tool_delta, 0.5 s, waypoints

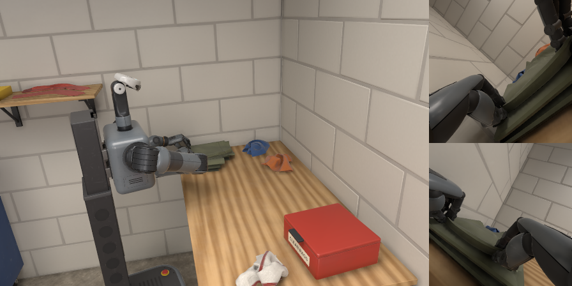R -189 788 1754, 50 73 47, 70 -66 28, 2, tips 18 34 124, 24 53 126, 6 53 126, -13 49 121. L -217 788 1925, 59 74 32, -74 66 -13, 1, tips 16 -36 123, 24 -53 126, 6 -53 126, -13 -48 121. Base. Camera 844, -2 37 93, 100 6 0

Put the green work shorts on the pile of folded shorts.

R506485495502500500498t505542478i498473486m500483491r501494497 L495515495498499500499t507461479i498528486m500516491r500500500 B500500500
